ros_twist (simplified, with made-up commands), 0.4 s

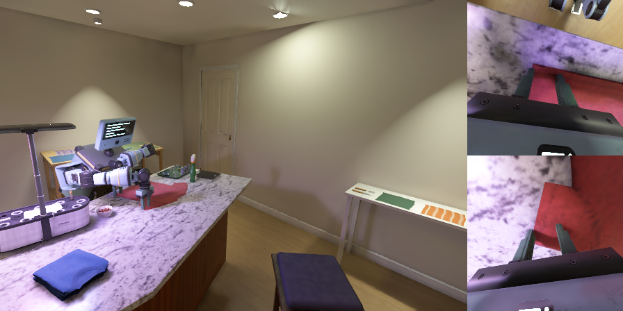R 647 -214 15, 0 -1 -100, 1 100 -1, 40. L 343 -136 15, 0 0 -100, 0 100 0, 40. Base. Camera 1608 -1334 727, -32 92 -25, 94 34 5

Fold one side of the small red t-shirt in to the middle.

right_twist: {linear: {x: 0.001, y: 0.009, z: 0.000}, angular: {x: 0.00, y: -0.01, z: 0.00}}
right_gripper: {position: 0.026}
left_twist: {linear: {x: -0.001, y: 0.011, z: -0.004}, angular: {x: 0.00, y: 0.00, z: 0.00}}
left_gripper: {position: 0.028}
cmd_vel: {linear: {x: 0.000, y: 0.000}, angular: {z: 0.000}}
